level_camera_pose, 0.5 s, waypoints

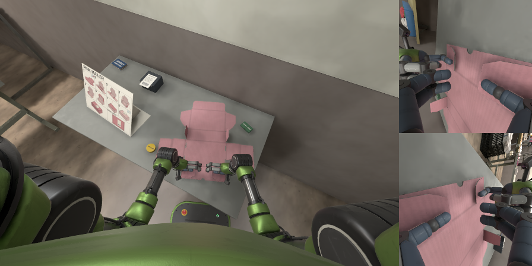R 58 931 252, -78 62 7, -61 -79 6, 47, tips 0 -33 129, 12 31 130, -12 31 130. L -14 931 257, 78 62 -7, -62 78 6, 48, tips 0 34 128, 12 -31 130, -12 -31 130. Base. Camera 971, 0 89 46, 100 0 0
R515733313422562507439421506047t500500500i500500500m500500500 L496733314578562493438578506048t500500500i500500500m500500500 B500500500

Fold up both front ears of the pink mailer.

R515718323424564507436424498046t500501501 L495718303578562493439579506047t500499501
